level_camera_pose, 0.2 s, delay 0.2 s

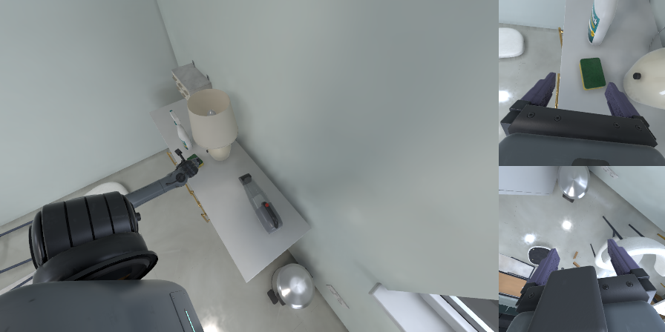R 281 700 -238, 0 100 0, 97 0 -24, 94. L -348 837 555, -33 71 62, 89 0 46, 94. Base. Head 54 57. Camera 1006, 0 84 54, 100 0 0
R570675190500600500597500476094 L413709389467571562589500546094 B500500500 E500500

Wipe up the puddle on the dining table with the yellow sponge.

L415717395468571563589500545094
